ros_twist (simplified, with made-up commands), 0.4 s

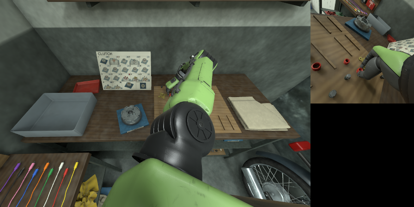R 204 -644 38, 0 0 -100, 75 67 0, 4, tips 15 32 125, 16 60 126, 7 44 66, -10 42 59. Base. Head -66 52. Camera 80 -69 646, 25 -56 -79, -91 -41 0

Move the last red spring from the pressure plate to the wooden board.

twist: {linear: {x: 0.002, y: 0.000, z: -0.013}, angular: {x: 0.00, y: 0.00, z: 0.00}}
gripper: {position: 0.000}
thumb: {thumb_x: 0.004, thumb_y: 0.001, thumb_z: -0.001}
index: {index_x: 0.000, index_y: 0.000, index_z: 0.000}
middle: {middle_x: 0.000, middle_y: 0.000, middle_z: 0.000}
ring: {ring_x: 0.000, ring_y: 0.000, ring_z: 0.000}
cmd_vel: {linear: {x: 0.000, y: 0.000}, angular: {z: 0.000}}
head: {pan: 0.00, tilt: 0.00}
